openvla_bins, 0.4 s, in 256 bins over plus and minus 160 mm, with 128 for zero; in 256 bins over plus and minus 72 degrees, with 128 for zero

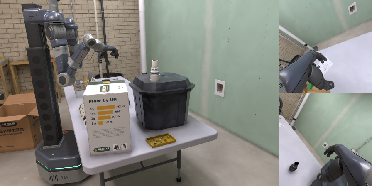R -191 -235 1448, 31 77 56, 57 -62 54, 67, tips 15 6 125, 24 88 125, 7 87 125, -10 40 66, -21 39 59. L -388 -339 2167, 4 96 28, -70 22 -68, 74, tips 15 -2 125, 23 -91 126, 7 -91 125, -10 -41 66, -21 -40 59. Base. Camera 1107, -4 -96 -28

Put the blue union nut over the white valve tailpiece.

128 128 128 128 128 128 178 128 128 128 128 128 128 128 128 128 128 128 128 128 128 128 128 128 128 128 128 128 196 128 128 128 128 128 128 128 128 128 128 128 128 128 128 128 83 198 150
